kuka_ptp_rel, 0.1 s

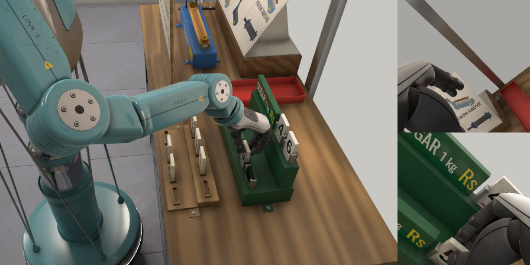R joints 25 46 -47 89 22 -48 49, 487 -315 105, 2 1 -100, 100 -9 2, 7, tips 14 34 125, 21 56 126, 4 56 126. L joints 96 17 -73 103 61 -102 79, 462 23 497, 0 0 -100, -100 0 0, 96, tips 15 12 123, 21 -106 124, 4 -106 125. Torso joints 525. Base. Camera 206 -844 737, 20 67 -71, 97 -24 5

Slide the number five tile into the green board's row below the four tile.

R: GRIP(11.7)
R: SET_thumb({thumb_x 0.0, thumb_y -2.1, thumb_z 0.0})
R: SET_index({index_x 0.0, index_y 2.5, index_z 0.0})
R: SET_middle({middle_x 0.0, middle_y 2.4, middle_z -0.1})
